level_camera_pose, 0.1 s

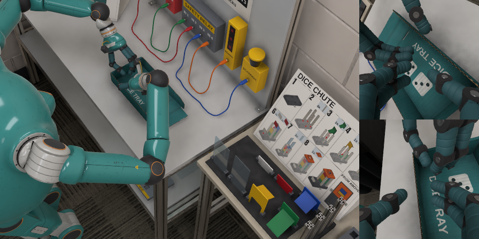R -152 1441 1192, -48 71 52, 83 17 53, 32, tips 0 -25 145, 12 24 146, -12 24 146. L -159 1436 1249, 40 77 -50, -82 54 17, 22, tips 0 20 146, 12 -18 146, -12 -19 147. Base. Camera 1527, 2 81 58, 100 -3 0
R462860548452571552583517553032t500500500i500500500m500500500 L460859562540577450418554517022t500500500i500500500m500500500 B500500500

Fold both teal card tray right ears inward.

R466860548454570554584516552035t500499500i500502500m500502500 L460859559541575449413549502023
